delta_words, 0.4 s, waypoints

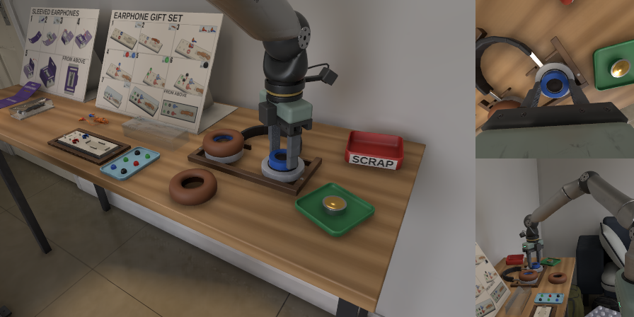R 71 330 541, 0 100 0, 41 0 -91, 55. Camera 374, -3 53 85, 100 6 0

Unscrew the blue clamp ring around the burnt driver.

R tipaway 0 open 11
